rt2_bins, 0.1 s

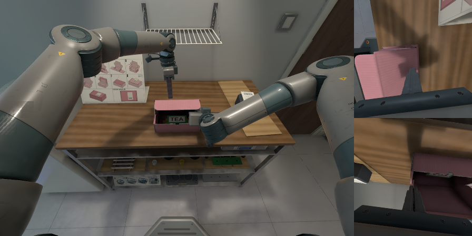R 626 -110 127, 85 3 -52, -1 100 3, 2. L 727 36 144, -14 -4 -99, 98 11 -14, 0. Base. Head 0 47. Camera 137 -1 606, 68 0 -73, 0 -100 0

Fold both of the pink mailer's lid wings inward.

0 128 128 128 128 128 128 255 125 127 126 128 128 128 255 128 128 128 128 128
